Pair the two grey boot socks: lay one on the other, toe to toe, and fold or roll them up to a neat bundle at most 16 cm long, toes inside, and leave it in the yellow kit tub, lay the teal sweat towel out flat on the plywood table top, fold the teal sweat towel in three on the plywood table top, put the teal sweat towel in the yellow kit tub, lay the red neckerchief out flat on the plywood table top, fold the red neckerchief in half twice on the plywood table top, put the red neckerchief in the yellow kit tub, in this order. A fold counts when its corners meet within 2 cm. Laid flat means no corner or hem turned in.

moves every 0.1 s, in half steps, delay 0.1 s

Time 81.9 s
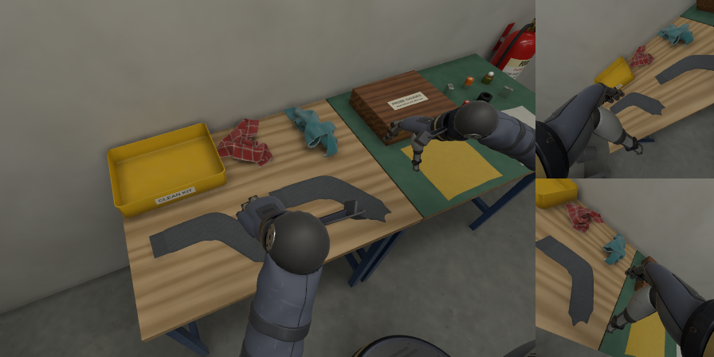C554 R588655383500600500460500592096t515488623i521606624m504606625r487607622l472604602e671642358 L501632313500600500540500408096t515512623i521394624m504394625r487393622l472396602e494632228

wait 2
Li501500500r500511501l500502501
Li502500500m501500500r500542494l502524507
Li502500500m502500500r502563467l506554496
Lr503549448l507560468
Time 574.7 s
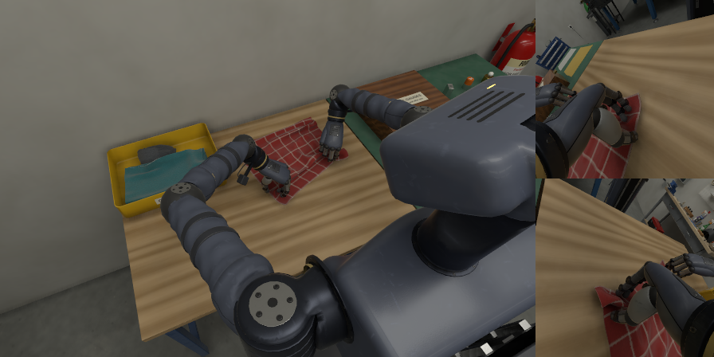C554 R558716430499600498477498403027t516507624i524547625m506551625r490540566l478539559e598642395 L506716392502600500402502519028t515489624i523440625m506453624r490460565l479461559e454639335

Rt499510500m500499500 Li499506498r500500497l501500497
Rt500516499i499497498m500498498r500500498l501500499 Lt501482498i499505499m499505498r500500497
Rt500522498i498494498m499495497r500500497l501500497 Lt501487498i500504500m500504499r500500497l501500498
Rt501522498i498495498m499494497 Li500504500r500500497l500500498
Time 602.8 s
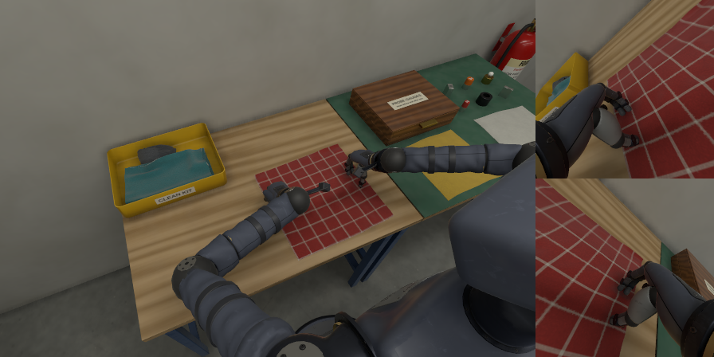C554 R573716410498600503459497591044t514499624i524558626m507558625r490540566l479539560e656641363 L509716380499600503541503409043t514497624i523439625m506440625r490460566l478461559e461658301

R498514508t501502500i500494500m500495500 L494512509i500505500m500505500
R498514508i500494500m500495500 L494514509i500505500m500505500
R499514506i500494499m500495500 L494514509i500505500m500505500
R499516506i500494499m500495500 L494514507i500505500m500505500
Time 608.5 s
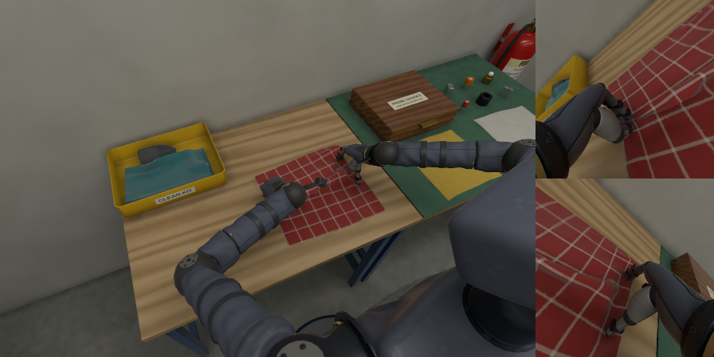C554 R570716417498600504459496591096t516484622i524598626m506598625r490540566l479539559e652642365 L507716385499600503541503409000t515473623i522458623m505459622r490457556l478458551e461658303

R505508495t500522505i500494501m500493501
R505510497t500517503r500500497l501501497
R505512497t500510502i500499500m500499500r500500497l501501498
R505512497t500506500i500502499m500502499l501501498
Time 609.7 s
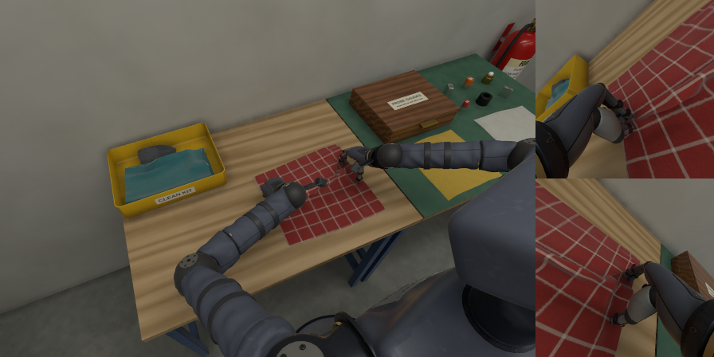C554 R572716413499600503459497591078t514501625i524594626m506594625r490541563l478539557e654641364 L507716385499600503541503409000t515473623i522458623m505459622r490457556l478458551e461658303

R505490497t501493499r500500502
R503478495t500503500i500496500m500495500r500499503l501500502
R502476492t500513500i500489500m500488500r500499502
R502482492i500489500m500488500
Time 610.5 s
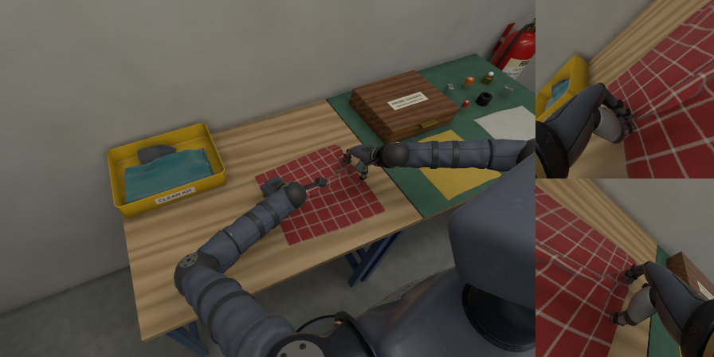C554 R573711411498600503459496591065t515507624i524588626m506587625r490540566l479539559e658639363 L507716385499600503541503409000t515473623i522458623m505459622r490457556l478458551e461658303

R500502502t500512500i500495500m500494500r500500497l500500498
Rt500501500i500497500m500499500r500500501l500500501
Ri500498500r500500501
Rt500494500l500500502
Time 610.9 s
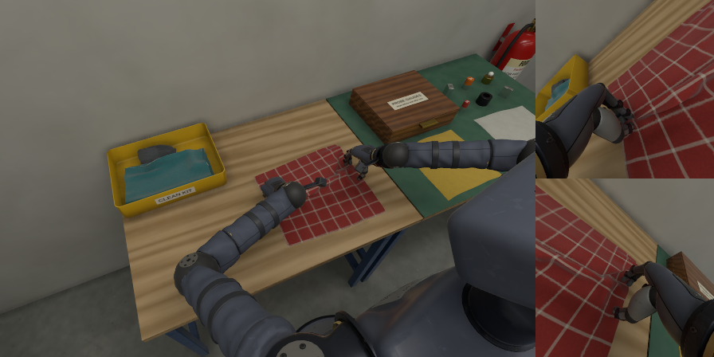C554 R573711411498600503459496591055t515514625i524584626m506583625r490540565l479539559e658639363 L507716385499600503541503409000t515473623i522458623m505459622r490457556l478458551e461658303

hold
hold
R497508503t500502500m500499500
R497516505t500508500i500498500m500497500r500500499l500500498
R495524505498500500500t500502500i500500499m500499500r499500500l500500499
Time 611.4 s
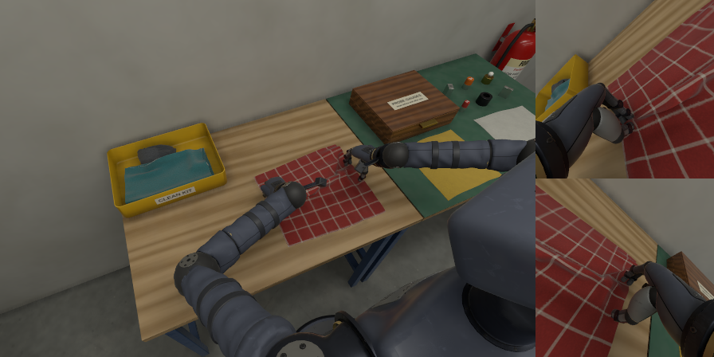C554 R573711411498600503459496591058t515511625i524584626m506584625r490540566l479539560e657639363 L507716385499600503541503409000t515473623i522458623m505459622r490457556l478458551e461658303

R494530507t500507500i500496500m500496500r500500499
R496528507498500500500t500497500i500499500m500499500r500500501l501500501
R497520505498498500500t500497500
hold
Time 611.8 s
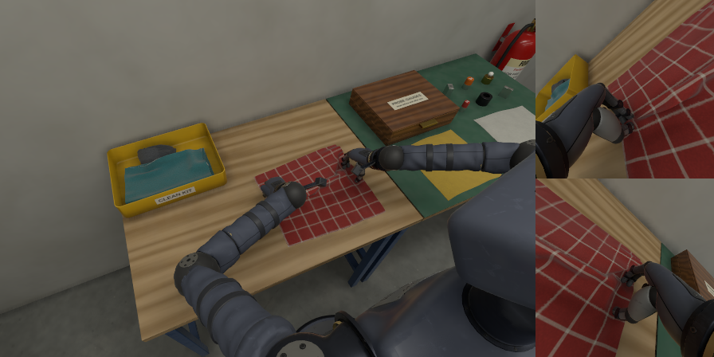C554 R572716412499600502459497591052t514514625i524581626m506581625r490540566l479539559e655641364 L507716385499600503541503409000t515473623i522458623m505459622r490457556l478458551e461658303

R500516500t501503500i500496500m500496500
R502516500t501504500i500495500m500495500
R501516502t501505500i500495500m500495500
Ri500495500m500495500
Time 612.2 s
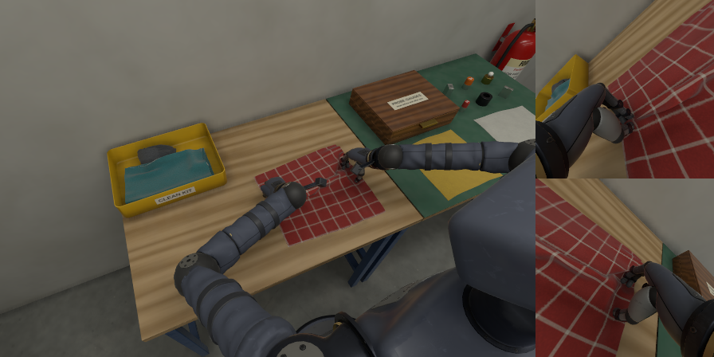C554 R572716412499600501458498591049t514514624i524578626m506577625r490540566l479539560e655641364 L507716385499600503541504409000t515473623i522458623m505459622r490457556l478458551e461658303

Ri500495500m500495500
Ri500494500m500495500
Rt501500500i500494500m500495500
Ri500494500m500495500
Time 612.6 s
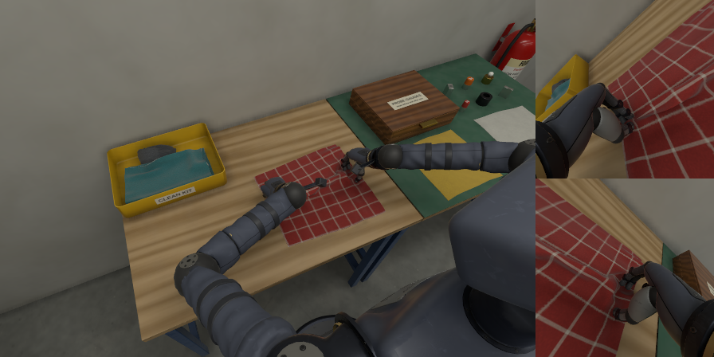C554 R572716412499600501459499591043t514513624i524571626m506571625r490540566l479539560e655641364 L507716385499600504541504409000t515473623i522458623m505459622r490457556l478458551e461658303

Ri500494500m500495500
Ri500494500m500495500
Ri500494500m500495500
Ri500494499m500495500
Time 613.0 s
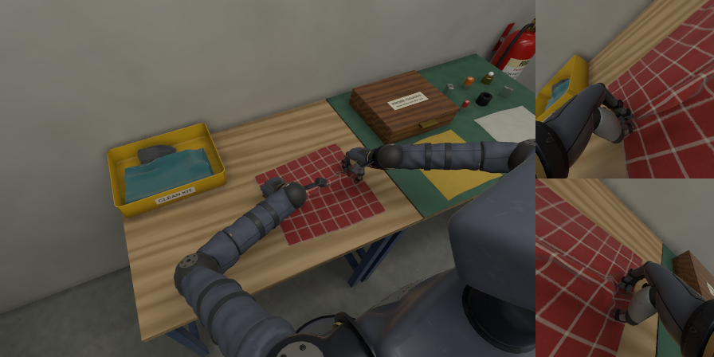C554 R572716412499600502458498591038t514512624i524564626m506565625r490540566l479539560e655641364 L507716385499600503541503409000t515473623i522458623m505459622r490457556l478458551e461658303

Ri500494499m500495500
Ri500494500m500495500
Rm500495500
Ri500495500m500495500
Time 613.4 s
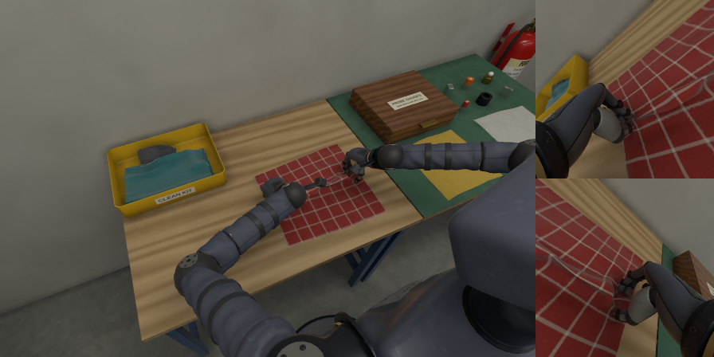C554 R572716412499600501458498591030t514512624i524557625m506558625r490540566l479539560e655641364 L507716385499600503541504409000t515473623i522458623m505459622r490457556l478458551e461658303

Ri500494500m500495500
Ri500494500m500495500
Ri500494499m500495500
Ri500495499m500495500
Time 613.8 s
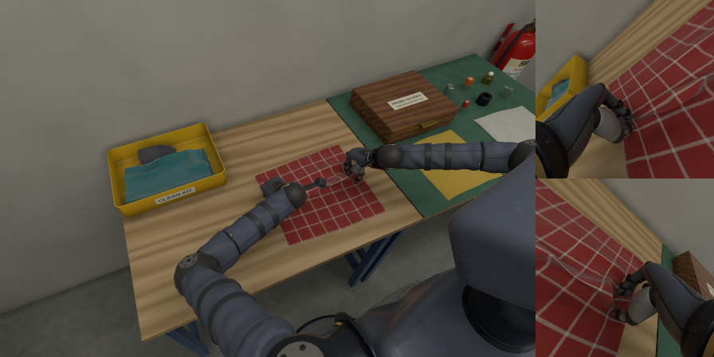C554 R572716412499600502458498591024t514512624i524551626m506552625r490540566l479539560e655641364 L507716385499600503541503409000t515473623i522458623m505459622r490457556l478458551e461658303

Rm500495500
Rt502511500i499498499m500499499r500500499l500500499
Rt502518499i498496499m499497498r500500497l500500498
Rt502523497i498495498m499495497l500500497
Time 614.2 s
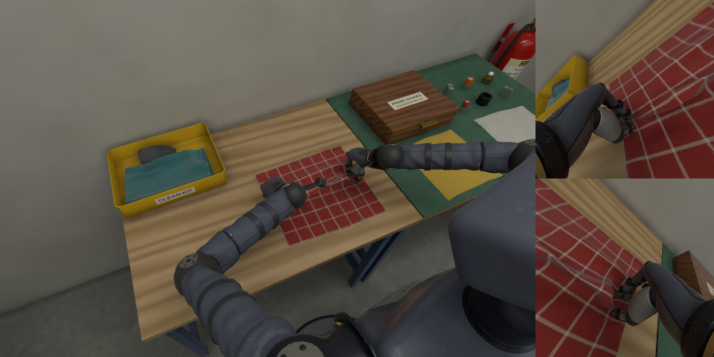C554 R572716412499600501458498591017t514514624i523544623m506547624r490540566l479539559e655641364 L507716385499600503541504409000t515473623i522458623m505459622r490457556l478458551e461658303

Rt502520497m499494498r500500497
Rt502513497m500495498r500500497l501500497
Rt502512498r500500497
R501514504r500500497l501501498
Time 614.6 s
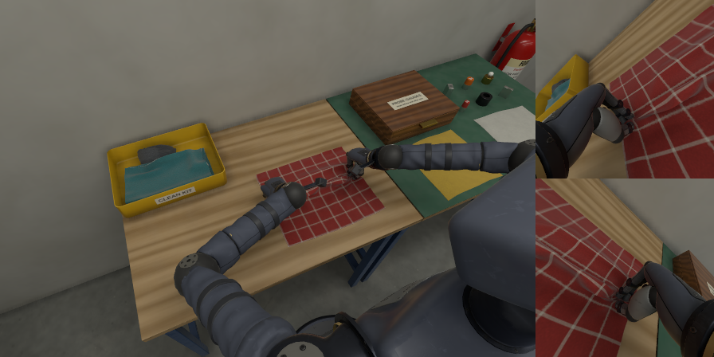C554 R572716412499600502458498591001t515526623i522542623m506544623r490540562l479539556e655641364 L507716385499600503541504409000t515473623i522458623m505459622r490457556l478458551e461658303

Rt502513497r500500497l500500498
Rt502514497l500500498
R500514506r500501498l500500498
Rl500501498
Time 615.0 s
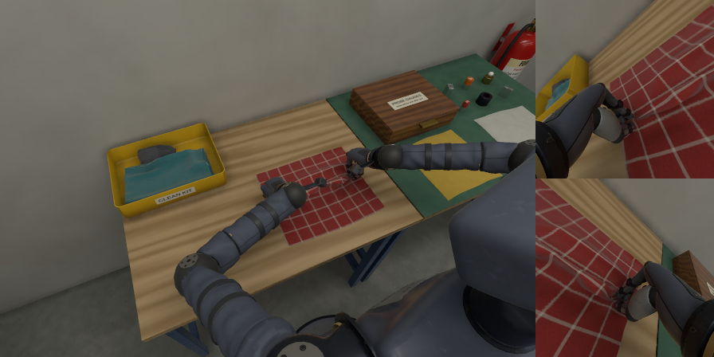C554 R572716412499600502458498591001t515527623i522542623m507544623r491540558l479540553e654641364 L507716385499600504541504409000t515473623i522458623m505459622r490457556l478458551e461658303

Rr499501499
R501516504r499501499l500501499
R500516506l500501499
Rr500501499
Rr500501499
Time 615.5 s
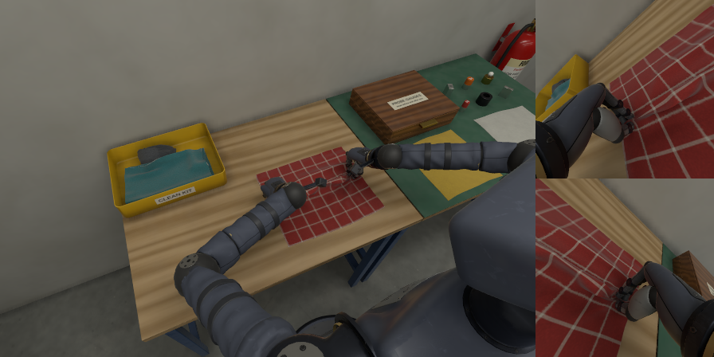C554 R571716413499600502458498591001t515527623i522543623m507544623r490541557l478541551e654641364 L507716385499600504541504409000t515473623i522458623m505459622r490457556l478458551e461658303

R501516504r500502499
R500516506
hold
hold
R501516504
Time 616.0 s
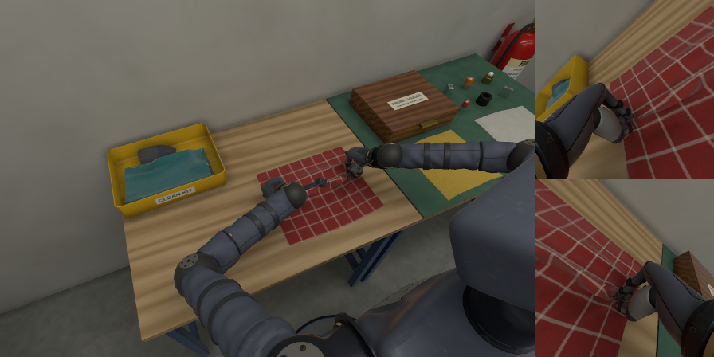C554 R571716413499600502459498591001t515527623i522543623m507544623r490543556l478541551e654641364 L507716385499600504541504409000t515473623i522458623m505459622r490457556l478458551e461658303

hold
R501516504
hold
R501516504
hold
R501514502 L495512503
R502506500 L496502499
R503494497 L497490495
R506470491502502500500 L502466492
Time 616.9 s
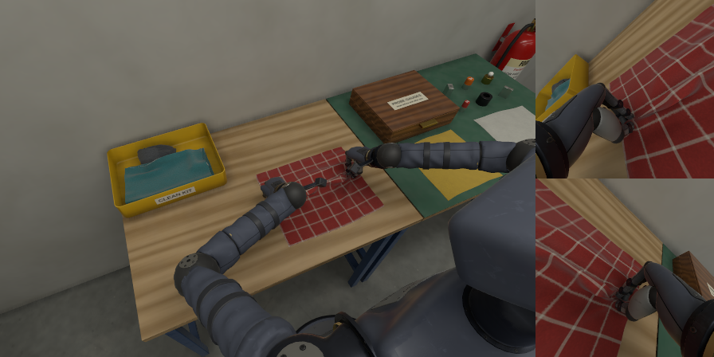C554 R571716413499600501459498591001t515528624i522543623m507544624r490543556l478541551e654641364 L507716384499600503541503409000t516472623i522458623m505459622r490457556l478458551e461658302

R508446485e519472497 L508444485
R510434478 L509434480500502500500
R511434474 L510436476496502499500e483470504
R512440470495500497500 L512440470492500498500e484472506
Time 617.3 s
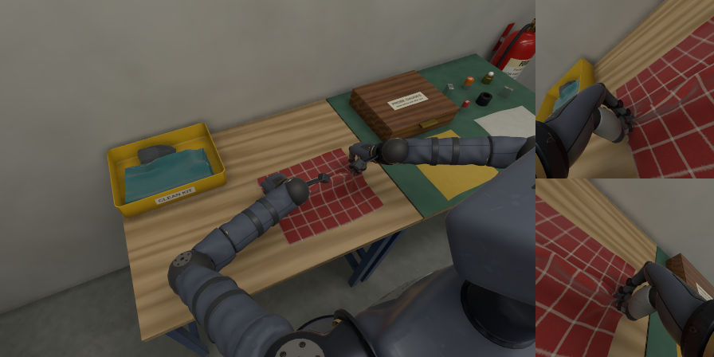C554 R573705410498600503459497591000t515528624i523544623m507544623r490543556l478541551e660635363 L508704381499600503540503408000t516472623i522458623m505459622r490457556l478458551e458653302

R515444467491500496500 L515442465491500496500e488476505
R518446461489500495500 L516446461489500495500
R519446457489500495500 L517446457489500495500
R518450453487500495500 L520450455487500495500
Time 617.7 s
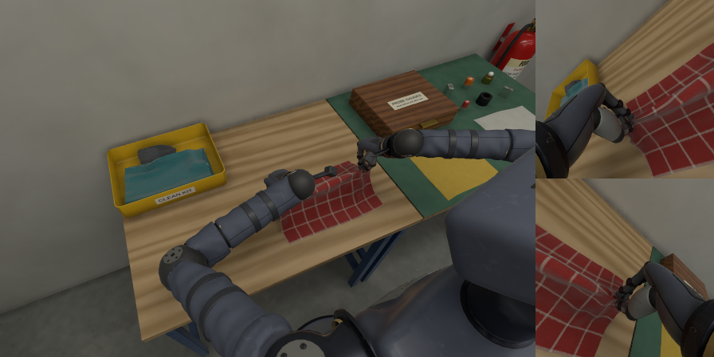C554 R577692402501600497460504591000t515528624i523543623m507544623r490543556l478541551e664629361 L512692373502600496540496409000t516472623i522458623m505459622r490457556l478458551e455649303

R520454454485500494500 L520454454485500494500
R521462452484500492500 L523462450485500494500
R524468446484500492500 L524468446483500494500
R525474442481500493500 L525474442481500493500e500486508
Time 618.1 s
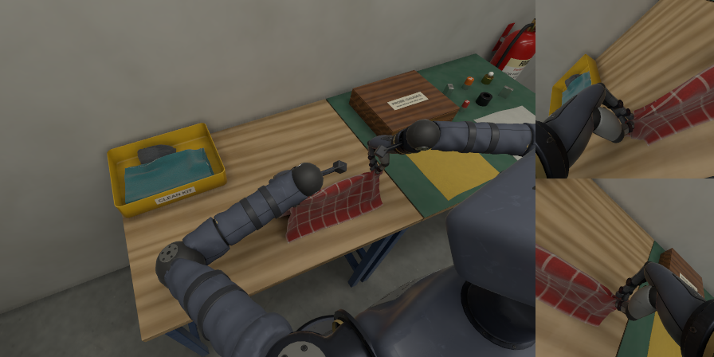C554 R581683391506599486460515590000t515528624i523543623m507544623r490543556l478541551e668625358 L516683362506599487540485409000t516472623i522458623m505459622r490457556l478458551e455647304

R525476440481500493500 L525476442481500493500e493464513
R523478442482500491500 L524478444481502493500e488452514
R522480448484500492500 L522480448483500494500e488448514
R516484461487500495500 L516484461487500495500e491458510
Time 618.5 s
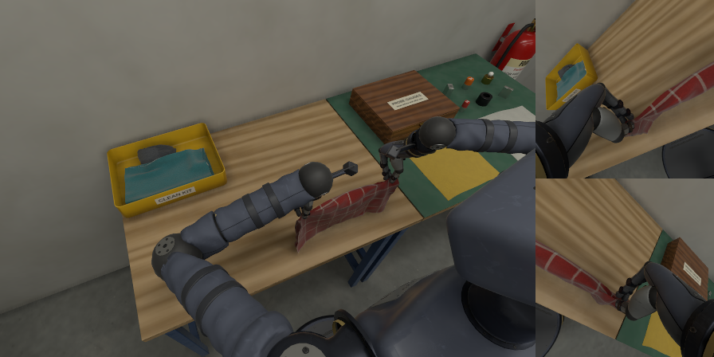C554 R587678378511596474461528588000t515528624i523543623m507544623r490543556l478541551e672622356 L522678350511596474538472412000t516472623i522458623m505459622r490457556l478458551e453638307

R510490476491500496500 L511490474491500496500e495474505
R505496489 L507496487e498490501
Le500494502
L500500500498500500500
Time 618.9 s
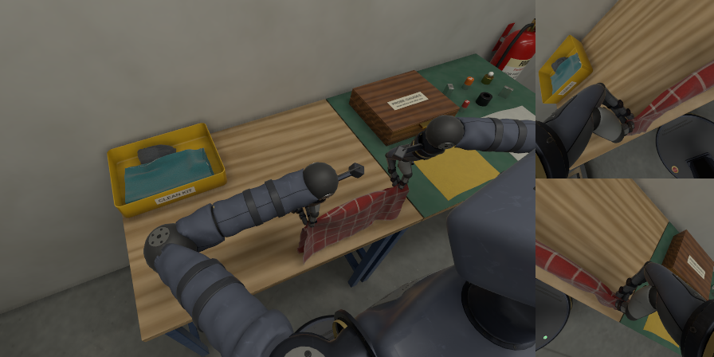C554 R589676373514594469462534586000t515528624i523543623m507544623r490543556l478541551e672621355 L524676345514594469538466414000t516472623i522458623m505459622r490457556l478458551e453635308

R500500500
hold
hold
hold
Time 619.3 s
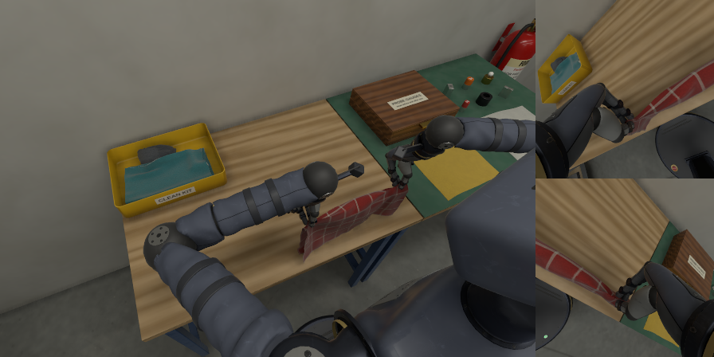C554 R589676373514594469462534586000t515528624i523543623m507544623r490543556l478541551e672621355 L524675345514594469538466414000t516472623i522458623m505459622r490457556l478458551e453634308

R500498498
hold
hold
hold
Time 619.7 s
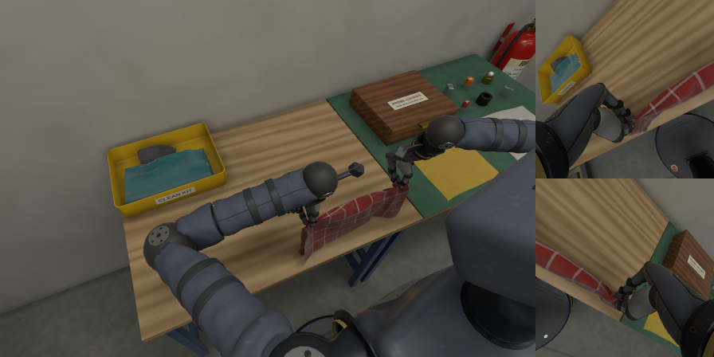C554 R589676373514594469462534586000t515528624i523543623m507544623r490543556l478541551e672621355 L524675345514594469538466414000t516472623i522458623m505459622r490457556l478458551e453634308

hold
hold
hold
hold
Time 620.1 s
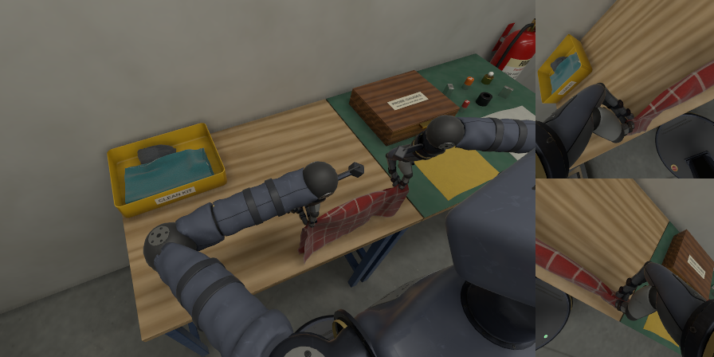C554 R589676373514594469462534586000t515528624i523543623m507544623r490543556l478541551e672621355 L524676345514594469538466414000t516472623i522458623m505459622r490457556l478458551e453634308

hold
hold
hold
hold
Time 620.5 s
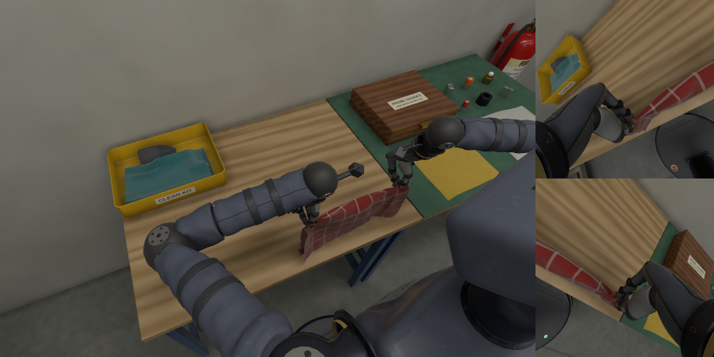C554 R589676373514594469462534586000t515528624i523543623m507544623r490543556l478541551e672621355 L524676345514594469538466414000t516472623i522458623m505459622r490457556l478458551e453634308

hold
R496508509 L496508509
R491518520 L491518520
R482532539 L482532539
R476540554e471512526 L476542554
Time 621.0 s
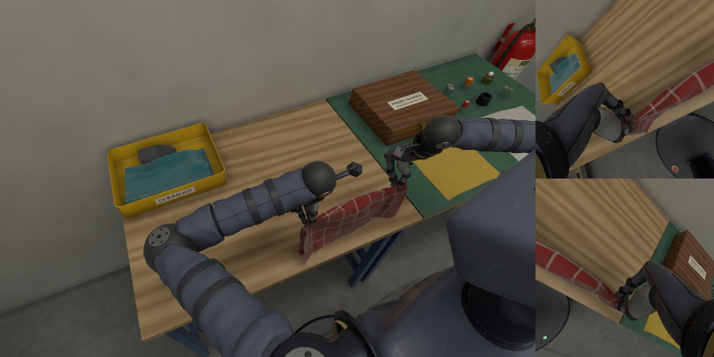C554 R588678376514594469462534586000t515528624i523543623m507544623r490543556l478541551e670623357 L523678348514594469538466414000t516472623i522458623m505459622r490457556l478458551e453636307

R471546565 L471546565
R470546569 L470546569
R470546569 L470546571
R470544571 L470544571
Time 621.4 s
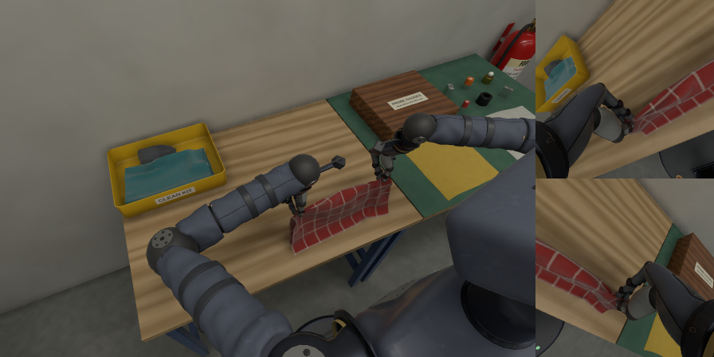C554 R582688390514594468462535586000t515528624i523543623m507544623r490543556l478541551e661627364 L517688361514594468538465414000t516472623i522458623m505459622r490457556l478458551e454639307

R470546571 L470546571
R470550569500500500500 L470550569500500498500
R471552567498500500500e446520525 L471552567499500498500
R471554565496500499500e442518525 L473554565498500500500
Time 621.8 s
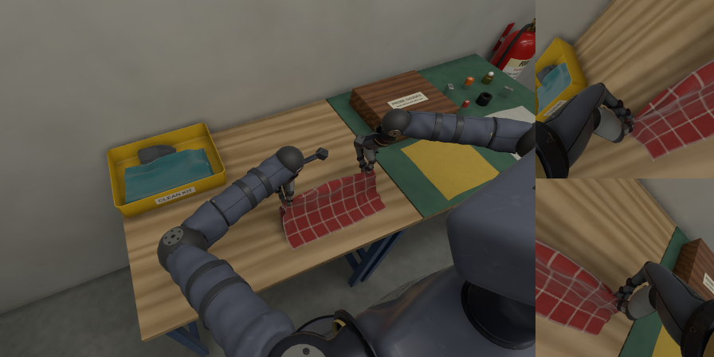C554 R575698405514593467462536586000t515528624i523543623m507544623r490543556l478541551e650632369 L510698376514593467537464414000t516472623i522458623m505459622r490457556l478458551e459642310

R474552563 L474554561498500500500
R476548556 L477550558
R481536543 L482536545
R489522528 L489522528
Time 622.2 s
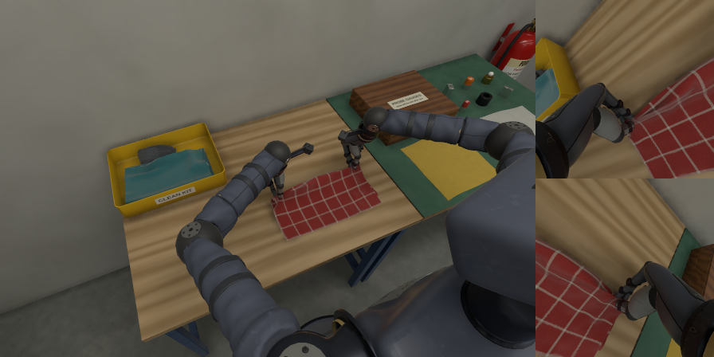C554 R570709417515593465462538585000t515528624i523543623m507544623r490543556l478541551e638637373 L505709389515593465537462415000t516472623i522458623m505459622r490457556l478458551e467645315

R495510513 L495510513
hold
hold
hold
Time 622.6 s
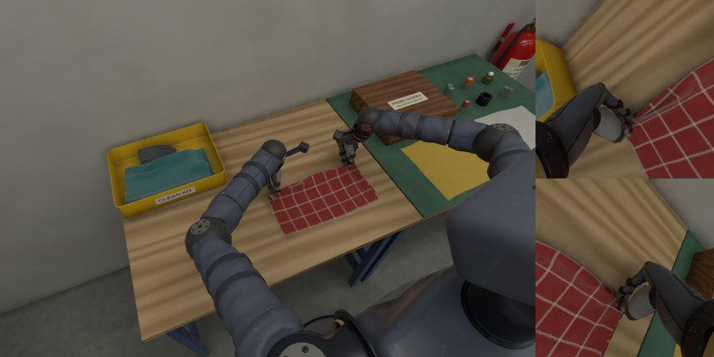C554 R568711420515593466462537585000t515528624i523544623m507544623r490543556l478541551e637638373 L504711392515593466537463415000t516472623i522458623m505459622r490457556l478458551e468645316

hold
hold
R499500504 L499500504
R498500508 L496500507
R495500513 L495500513e508490510
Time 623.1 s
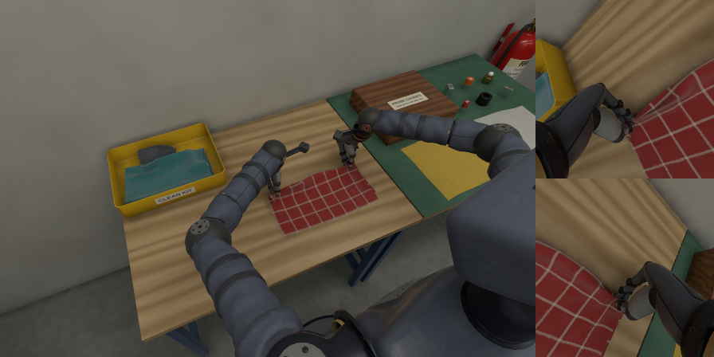C554 R568711421515593466463537585000t515528624i523544623m507544623r490543556l478541551e636638373 L503711392515593466537463415000t516472623i522458623m505459622r490457556l478458551e469645316

R491502518 L491500518
R488502522 L490500522
R491502520 L491502520
R492500515 L494500515
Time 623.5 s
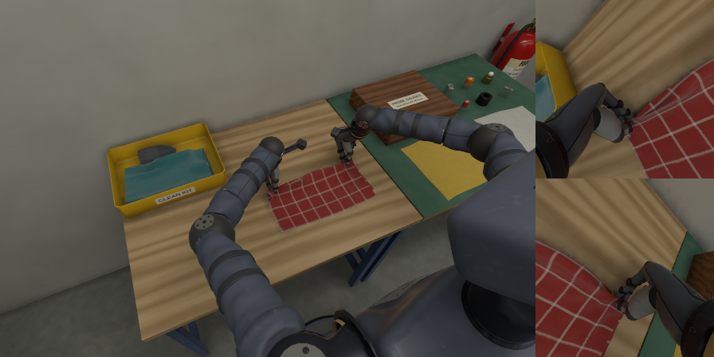C554 R566712425515593466462537585000t515528624i523544623m507544623r490543556l478541551e632638374 L502712396515593466537463415000t516472623i522458623m505459622r490457556l478458551e471644319

R496500509 L495500511
hold
hold
hold
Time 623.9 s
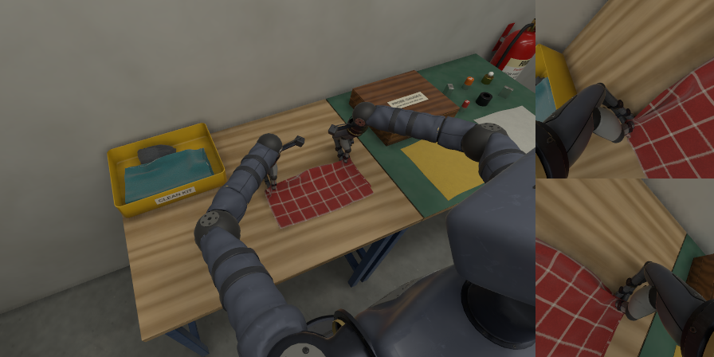C554 R566712426515593466462537585000t515528624i523544623m507544623r490543556l478541551e630638375 L501712398515593466537463415000t516472623i522458623m505459622r490457556l478458551e473644319

hold
hold
L499500498
hold
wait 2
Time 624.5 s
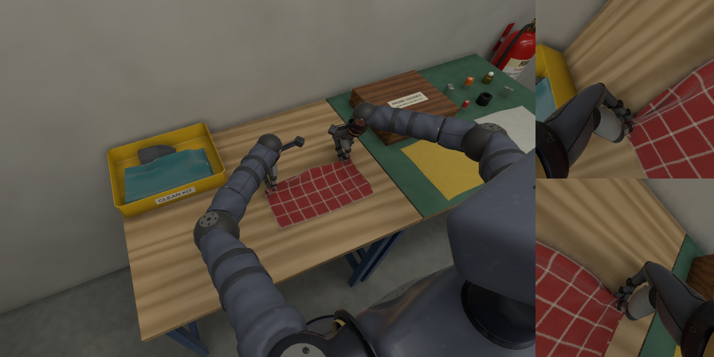C554 R566712426515593466463537585000t515528624i523544623m507544623r490543556l478541551e630638375 L501712398515593466537463415000t516472623i522458623m505459622r490457556l478458551e472644319

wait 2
Rt501511497i499499499m499499499r500499501l500500501 Lt500494499i500499500m500498500r499500501l500500501
Rt500506499i501509502m500509501r500498504l500500503 Lt500497500i503487504m501488502r500502504l500500503
Rt500500501i502517503m501519502r500498507l501498507 Lt499500501i502480503m501480503r500503508l501502507
R500500502t500498501i503521502m500515501r500498508l501498505 Lt499502501i502478502m501479502r500501505l500502504
Ri500516501m500513501l500499502 Lt499503501i500486500m500486501r500500503l500501502
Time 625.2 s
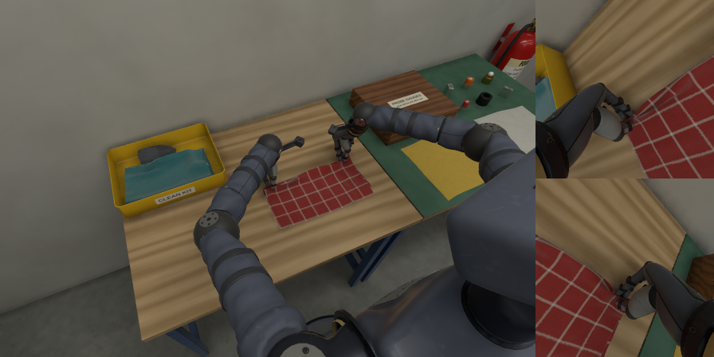C554 R566712426515593466463537585014t515529624i524557626m507560625r490541563l479540557e630638375 L501712398515593466537463415015t515471624i524441626m506440625r490459562l478460557e472644319

Ri500509499l500500502 Li499492500r500500502l500500502
Rr500500501
R500498498r500500501 Lr500500502
Rl500500501 Lr500500502l501500501
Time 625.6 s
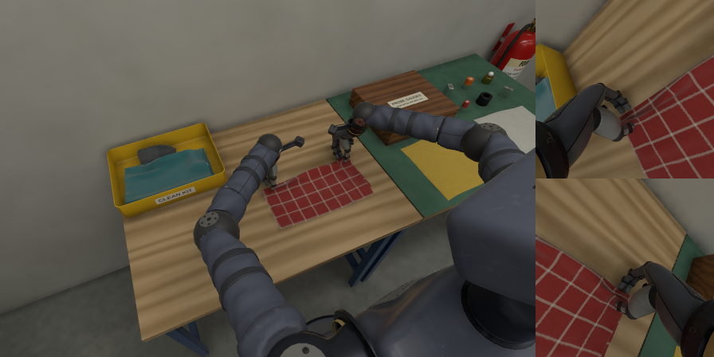C554 R566712426515593466462537585024t515527624i524566625m507566625r490540566l478539558e630638375 L501712398515593466537463415024t515473624i523433626m506434625r490459565l478460558e472644319

hold
R500500500
Rl501500501
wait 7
R500498500
R500490500 L500490500
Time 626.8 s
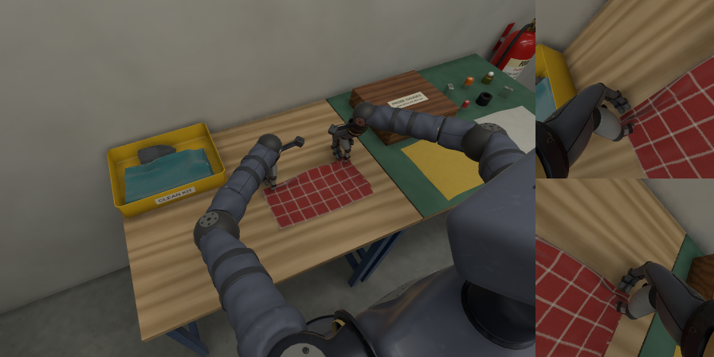C554 R566712426515593466463537585024t515527624i524566625m507566625r490540566l479539560e630638375 L501712398515593466537463415024t515473624i523433626m506434625r490459566l479460559e472644319

R500474502 L500474502
R501454502 L498454500
R506438500501496502500 L495438495504504501500
R521440491507492506500 L490438481510508502500
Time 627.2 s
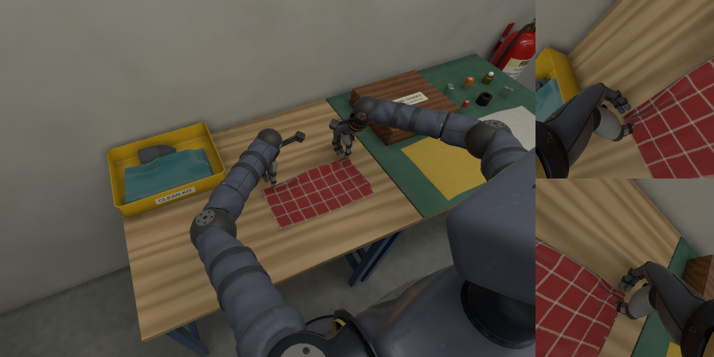C554 R566703427515593467461536585024t515527624i524566625m507566625r490540566l479539560e633635375 L500703398514593467536464414024t515473624i523433626m506434625r490459566l479460559e469640319

R536452480515486508500e572476483 L489452462516514502500
R550468474518480511500e590478471 L487468445520520503500
R558478467519478515500 L484480434523522506500
R561486464521476516500 L483486430523522506500e426496425
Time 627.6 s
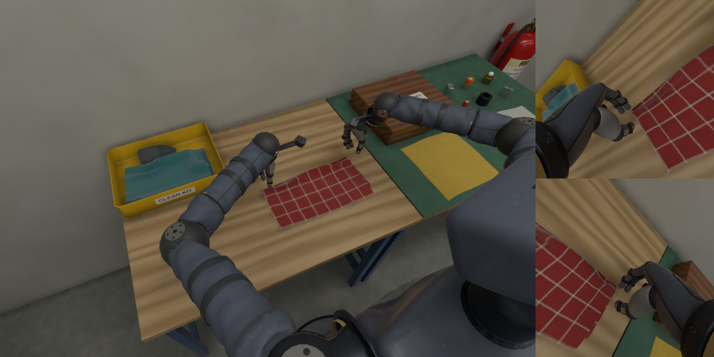C554 R576696422510598480448522583024t515527624i524566625m507566625r490540566l479539560e651631369 L497696388507598480526478406024t515473624i523433626m506434625r490459566l479460559e454639307

R563486464521476516500 L485486430524524504500
R560486466519476515500 L484486434524524504500
R557486469519478513500 L483488436524522504500
R546490474516482510500 L487490447520518503500
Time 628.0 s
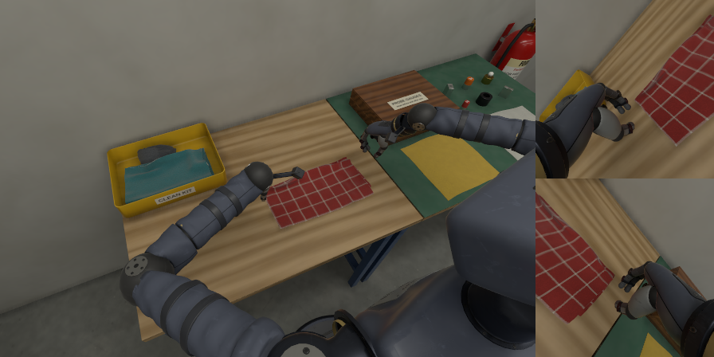C554 R588693416502600497433503574024t515527624i524566625m507566625r490540566l479539560e670627357 L493693374501600497510497401024t515473624i523433626m506434625r490459566l479460559e441639290

R534494482510488509500 L491494463512514503500
R519498490505494505500 L495498480506508501500
R507500498501498502500
hold
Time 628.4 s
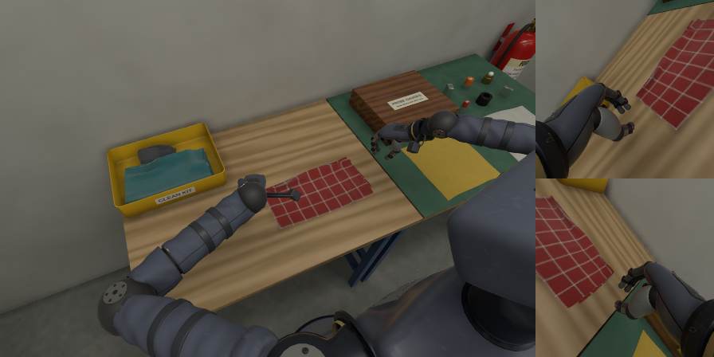C554 R593692413497600503429496570024t515527624i524566625m507566625r490540566l479539560e675625351 L492692369500600504503504400024t515473624i523433626m506434625r490459566l479460559e438639283

R500500500500500500500
Rt500501500m500499500 Li500502499
R496504501502504500500t500505500i500496500m500495500 L503502503502496500500t500495500i500505499m500504500
R487512501503508503500 L508510510504490501500
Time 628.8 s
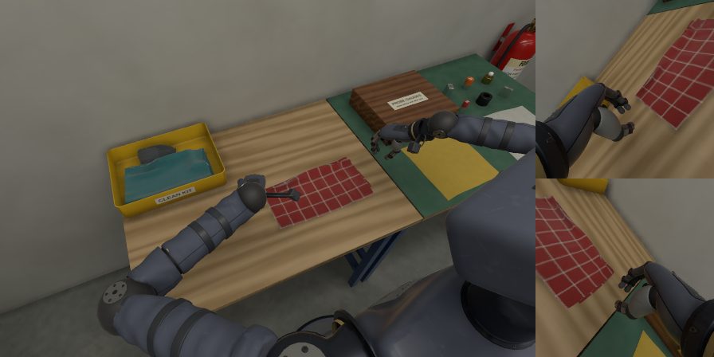C554 R592692413497600503429496571021t515529624i524565625m507565625r490540566l479539560e675625351 L492692369500600504504504400022t515472624i523436625m506434625r490459566l479460559e438639283

R473522501505516503500i500496500 L515520522508482502500t500498500i500501500m500502500
R462530505509524506500t500504499i499499500m500498499 L524528535512474503500t501496499i500501500m500501499r500500499
R453536505511530507500t501508498i499497500m499496499r500500497l500500498 L529536540514470503500t500501500i500499500m501500500r500501500
R450538504513532507500t500499500i500499500m499500500r500501500l500499500 L533538541514468503500t500496499i500501500m500502500r500500499e550544548
